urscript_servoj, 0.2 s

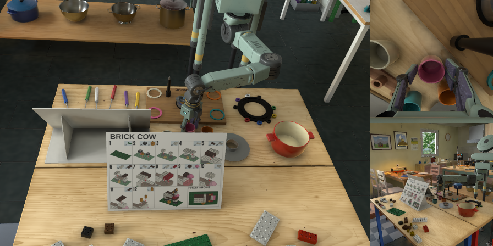R joints -19 97 92 94 83 87 62, 703 -258 33, 0 0 -100, -68 73 0, 63. Torso joints 591. Base. Camera 1750 -464 1139, -69 12 -71, 8 99 9
servoj([-0.3275, 1.6893, 1.6056, 1.6424, 1.4566, 1.5245, 1.0797])
rq_move(121)
set_torso([0.591])
set_base([0.000, 0.000, 0.0000])

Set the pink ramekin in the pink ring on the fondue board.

rq_move(198)
